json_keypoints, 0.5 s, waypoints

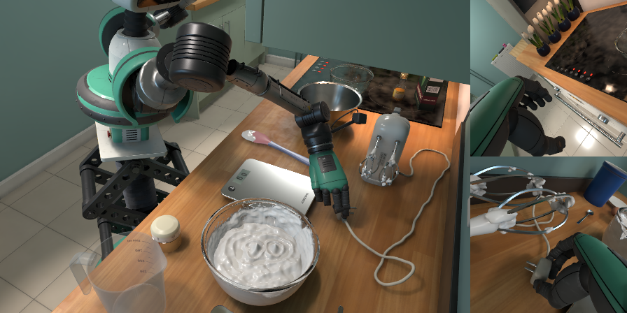R 392 -549 35, 21 -14 -97, -32 -94 6, 20, tips 21 27 123, 17 75 126, 5 50 118, -10 43 55, -22 42 51. L 523 221 248, 17 4 -99, -95 -27 -17, 60, tips 15 -9 124, 21 -84 126, 4 -84 126, -12 -85 122, -27 -87 109. Base. Camera -52 -1015 632, 29 74 -61, 93 -36 0
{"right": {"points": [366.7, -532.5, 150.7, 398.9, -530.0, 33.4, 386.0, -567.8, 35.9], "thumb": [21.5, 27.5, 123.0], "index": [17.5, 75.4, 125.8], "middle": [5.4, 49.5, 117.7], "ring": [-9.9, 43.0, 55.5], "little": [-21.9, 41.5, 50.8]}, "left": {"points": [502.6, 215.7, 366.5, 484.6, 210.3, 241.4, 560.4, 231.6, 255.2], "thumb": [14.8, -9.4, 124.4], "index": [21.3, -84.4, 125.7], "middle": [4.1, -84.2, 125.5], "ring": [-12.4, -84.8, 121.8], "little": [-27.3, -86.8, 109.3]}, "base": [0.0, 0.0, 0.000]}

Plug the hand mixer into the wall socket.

{"right": {"points": [367.0, -532.3, 147.3, 400.5, -526.7, 29.9, 385.6, -570.2, 32.7], "thumb": [18.4, 25.0, 122.6], "index": [24.2, 78.1, 126.4], "middle": [5.4, 55.1, 121.3], "ring": [-10.3, 42.6, 55.7], "little": [-21.2, 40.7, 51.7]}, "left": {"points": [502.2, 215.7, 366.8, 484.2, 210.2, 241.7, 560.1, 231.5, 255.4], "index": [21.2, -84.6, 125.7], "middle": [4.2, -84.4, 125.6], "ring": [-12.4, -85.0, 121.8], "little": [-27.2, -86.1, 109.4]}, "base": [0.3, 0.0, 0.000]}
